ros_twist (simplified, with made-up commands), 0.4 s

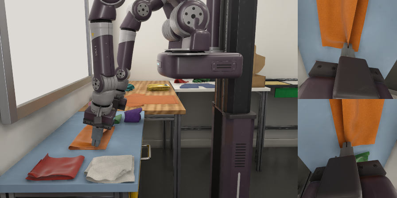R 360 -65 824, 26 7 -96, 96 8 27, 2. L 372 166 825, 21 -21 -95, -97 8 -24, 2. Base. Camera 183 993 1136, 0 -98 -19, -100 0 -1

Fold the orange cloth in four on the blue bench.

right_twist: {linear: {x: -0.008, y: 0.004, z: 0.004}, angular: {x: 0.00, y: 0.00, z: 0.00}}
right_gripper: {position: 0.003}
left_twist: {linear: {x: -0.022, y: 0.003, z: 0.003}, angular: {x: 0.00, y: 0.00, z: 0.00}}
left_gripper: {position: 0.003}
cmd_vel: {linear: {x: 0.000, y: 0.000}, angular: {z: 0.000}}
